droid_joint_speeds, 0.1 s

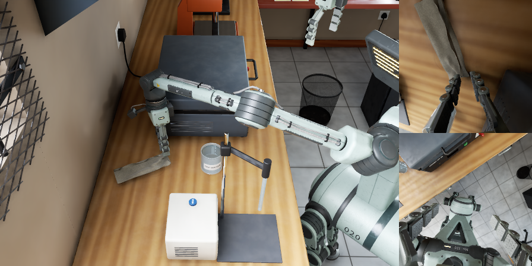R joints 154 13 -111 80 -30 100 -119, 408 11 325, 0 0 -100, 0 -100 0, 116. L joints -59 142 27 47 132 -90 57, 612 506 33, -19 6 -98, 90 -40 -19, 26. Torso joints 288. Camera -119 1032 932, 53 -50 -68, -69 -72 -1

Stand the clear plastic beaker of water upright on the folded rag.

[0.00, 0.00, 0.00, 0.00, 0.00, 0.00, 0.00, 0.00, 0.12, -0.14, 0.04, 0.20, -0.03, 0.32, 0.07, 0.78, 0.000]
